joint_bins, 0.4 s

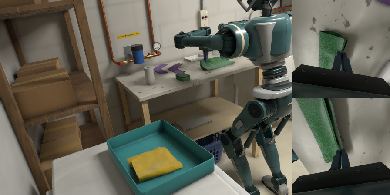R joints 90 25 -88 94 88 -91 -21, 473 -65 944, 5 1 -100, 100 0 5, 5. L joints 92 28 -90 97 89 -89 -21, 468 86 944, 5 0 -100, 100 1 5, 6. Torso joints 365. Base. Camera -943 1073 1390, 88 -29 -38, -37 -92 -14

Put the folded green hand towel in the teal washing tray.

130 129 130 134 129 126 132 0 131 129 130 133 129 126 131 10 128 128 128 128
